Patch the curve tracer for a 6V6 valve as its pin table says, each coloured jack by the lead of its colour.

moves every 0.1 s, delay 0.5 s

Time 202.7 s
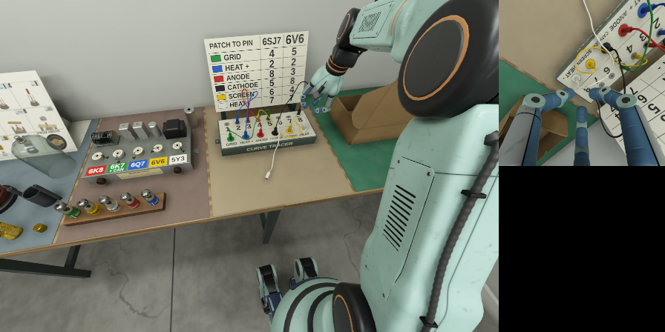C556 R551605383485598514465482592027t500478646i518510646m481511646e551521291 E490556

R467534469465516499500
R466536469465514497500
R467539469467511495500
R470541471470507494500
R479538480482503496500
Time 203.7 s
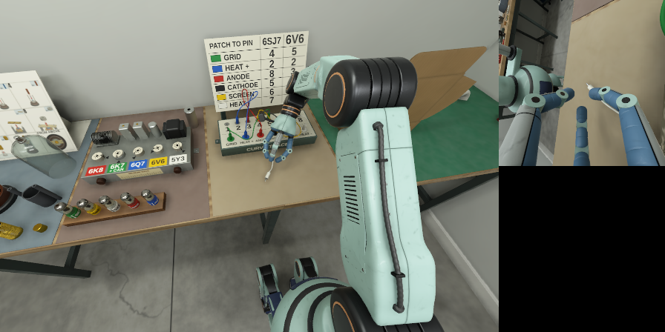C556 R515641345468561428525579556027t500478646i518510646m481511646e542552319 E490556

R505504498501500500500t500503499i497498499m503498499
R509508495t500511496i487492494m513492494
R506510496t500504499i495497498m505497498
R502511499t500511495i486492492m514492492
R500510500t500495503i506504504m494504504
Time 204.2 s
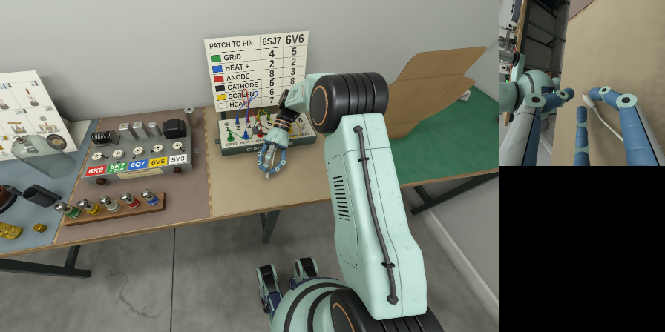C556 R514645344467560427525580555027t500478646i518510646m481511646e541555321 E490556

R500507500t500494503
Ri512509507m490508506
Ri508507504
Ri504504502
Ri504504502m497504502
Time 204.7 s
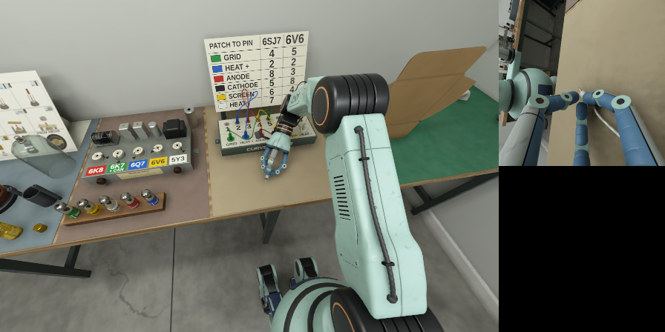C556 R516650343467561428525579556003t500488643i507502641m492503641e542556321 E490556

Ri490496499m509496500
Ri483492491m516492492
Ri485492491
Ri488496493m512496492
Ri490500496m511500495
Ri490501496
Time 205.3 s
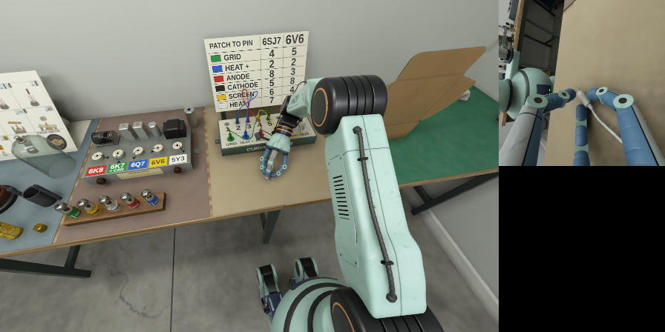C556 R516651343467561428525579556020t500481647i516508646m485508646e542557322 E490556

hold
hold
Ri489500495
hold
hold
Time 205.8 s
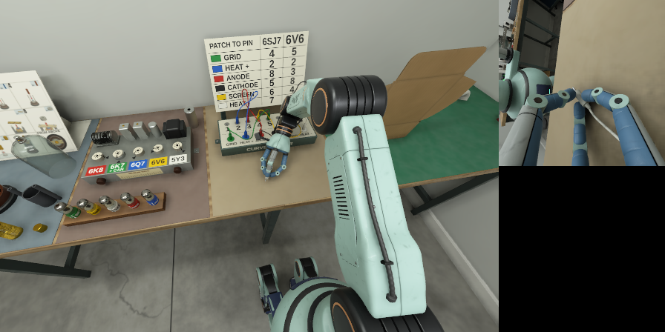C556 R516651343467561428525579556013t500481647i512502644m488502644e542557322 E490556

R505483506503500496500
R511466513507501490500
R518458517512502480500
R523458521517503471500
R525463526519505468500
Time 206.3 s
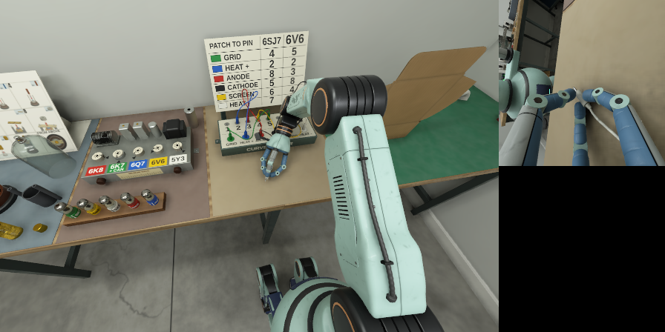C556 R516651343467561428525579556013t500481647i512503645m488503645e542557322 E490556

R525471530521507468500
R520478537523508469500
R514482542525508470500
R509486546528508472500
R505489549530508474500
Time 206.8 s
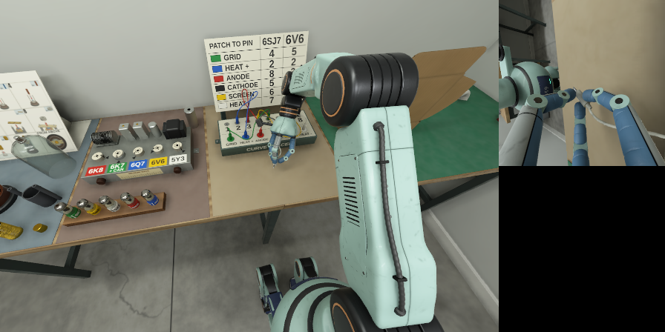C556 R526633352490582444550553568013t500481647i512503645m488503645e541539310 E490556

R504490555532509477500
R505490558534508481500
R505492559532507485500
R505496558529506489500
R504508545519503494500
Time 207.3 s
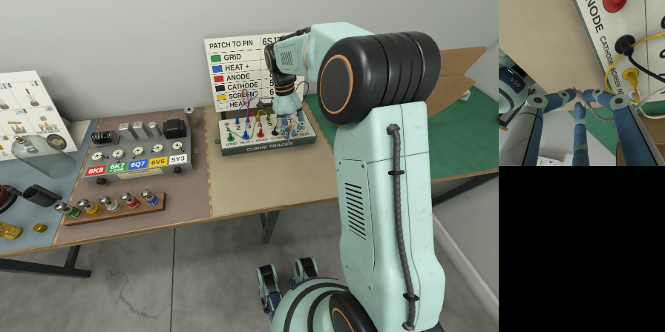C556 R536623375533593484573485567013t500481647i512503645m488503645e534535306 E490556

R503516529
R502513514
hold
hold
hold
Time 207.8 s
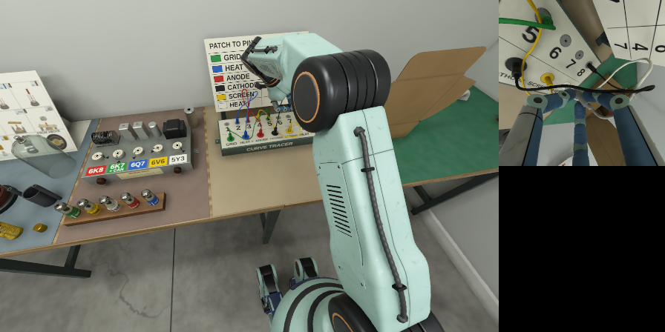C556 R539619407559577525570436533013t500481647i512503645m488503645e528546313 E490556

R499510501
R499520501
R500524501
R500521500
R500513500
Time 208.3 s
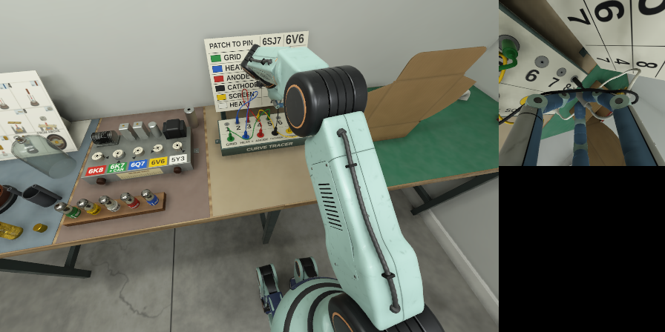C556 R540623412559576528569435531013t500481647i512503645m488503645e528550315 E490556

hold
hold
hold
R499502500499498498500
R499504500499497497500
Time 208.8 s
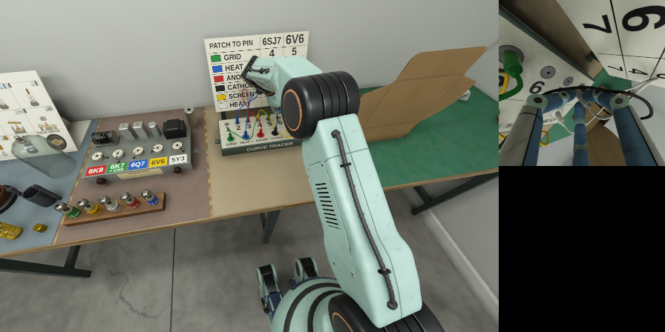C556 R540632412559576528569435532013t500481647i512503645m488503645e527554317 E490556

R500504500499498497500
R500504500
R500506500500500500500
R500506500
hold
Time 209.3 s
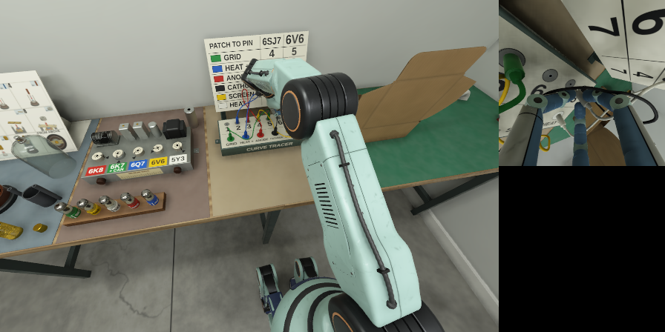C556 R539634412560575528567434534013t500481647i512503645m488503645e526554317 E490556

R500502500
hold
hold
R500500500
R500499501
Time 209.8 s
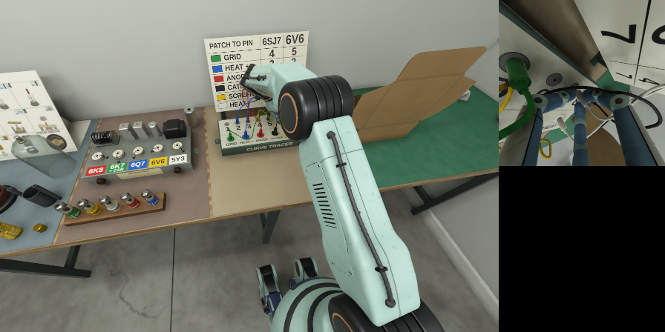C556 R539636412561574529566433534013t500481647i512503645m489503645e526556318 E490556

R500497501
R501495500
hold
hold
hold
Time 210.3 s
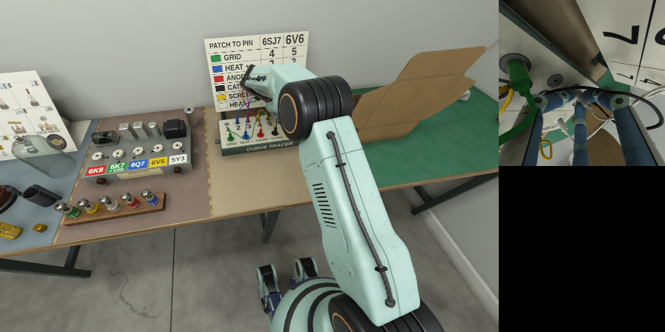C556 R539636412561574529566433535013t500481647i512503645m489503645e526556318 E490556

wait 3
R500501500
R500504500
R500506500
R500504500
hold
hold
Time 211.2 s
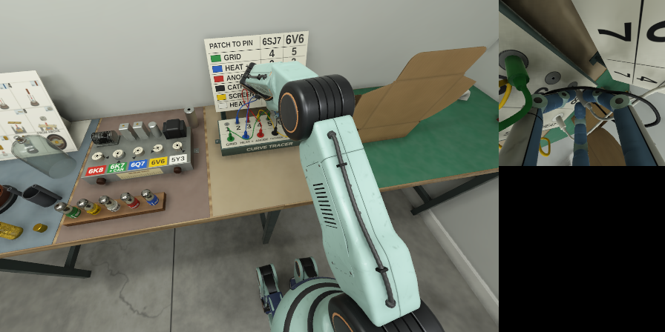C556 R539635412561574529566433535013t500481647i512503645m489503645e526555318 E490556

hold
R501501500501503502500
R502501500503504504500
R502503500502503503500
R501504500
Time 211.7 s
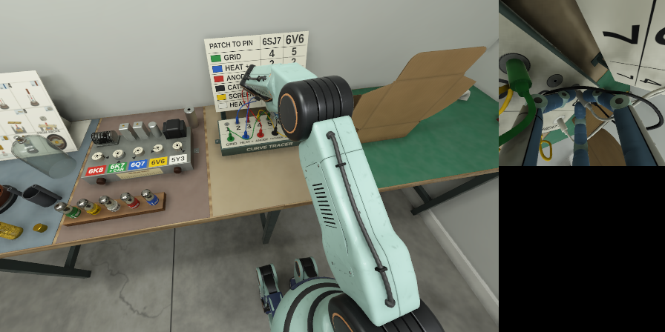C556 R539636412561574529566433534013t500481647i512504645m489503645e526556318 E490556

R500505501
R500506501
hold
hold
R500503500
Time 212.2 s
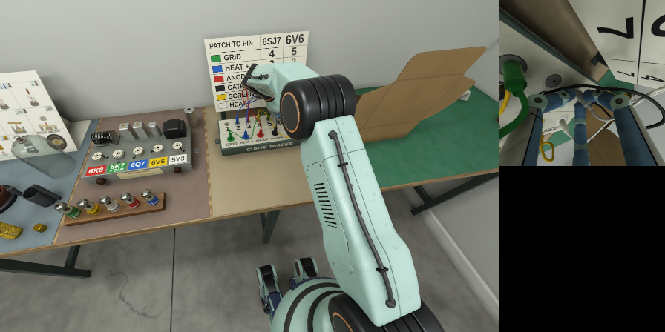C556 R540637412559576528569435530013t500481647i512504645m489504645e527555318 E490556

hold
Rt500497500i509507502m491507502
R501502501t500496500i510508502m490508502
R501500501499500501500t500496500i510508502m489509502
R502498501496499508500i504503501m496503501
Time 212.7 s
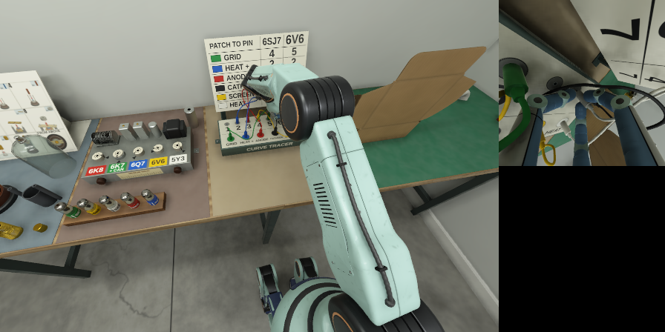C556 R540638412559576528569435530014t500481647i512505644m488505645e527556318 E490556

R502497501492499516500i500500501m500499500
R504496502490499520500t500497501i498499500m502498500
R504496503490499520500t500500501
R503497503490499520500t500501500
R503498503491499519500
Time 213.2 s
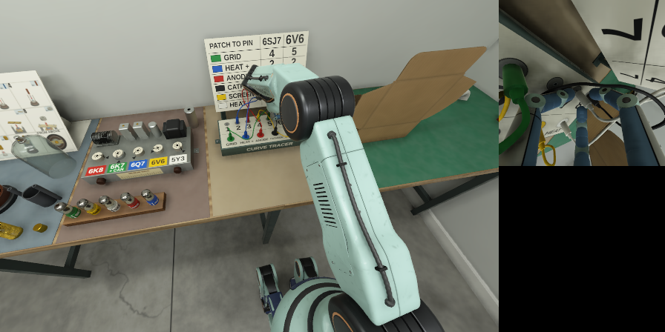C556 R540638412558577527571437531031t500478646i521513646m479513647e528555318 E490556

R502499502494499512500
hold
R500500499500500501500
hold
R501500500
